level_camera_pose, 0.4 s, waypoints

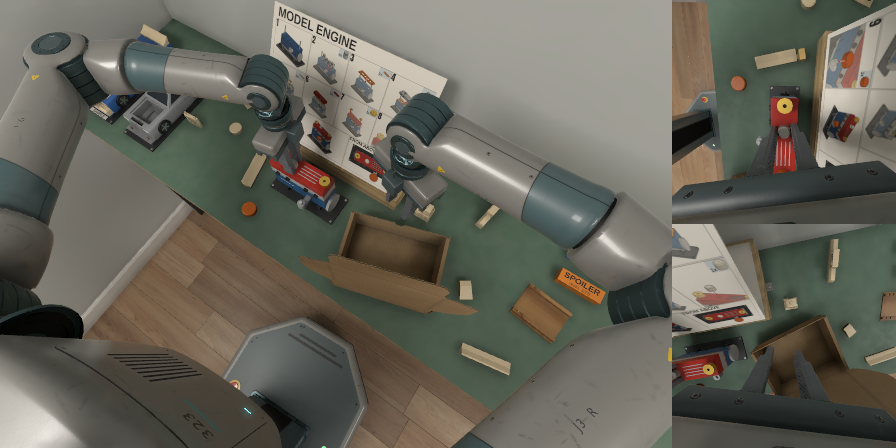R 86 657 283, 0 100 1, 59 0 -80, 38. L -150 712 421, 0 100 0, 42 0 91, 26. Base. Camera 1698, -6 94 35, 100 7 0
R521664321500600501559500420038 L462678355500600500542500591026 B500500500

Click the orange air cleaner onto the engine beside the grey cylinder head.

R521664321500600501560501420038 L461675354500600500541500591034
